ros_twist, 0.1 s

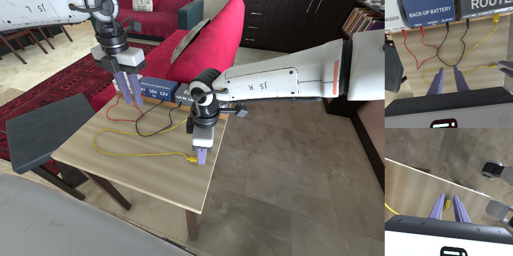R 412 101 39, 0 -1 -100, -97 -25 0, 29. L 460 360 153, 0 0 -100, 4 -100 0, 30. Base. Camera 143 29 483, 62 24 -75, 37 -93 0

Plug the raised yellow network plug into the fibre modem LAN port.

right_twist: {linear: {x: 0.000, y: 0.001, z: -0.065}, angular: {x: 0.00, y: 0.00, z: 0.00}}
right_gripper: {position: 0.029}
left_twist: {linear: {x: 0.000, y: 0.000, z: 0.000}, angular: {x: 0.00, y: 0.00, z: 0.00}}
left_gripper: {position: 0.030}
cmd_vel: {linear: {x: 0.000, y: 0.000}, angular: {z: 0.00}}
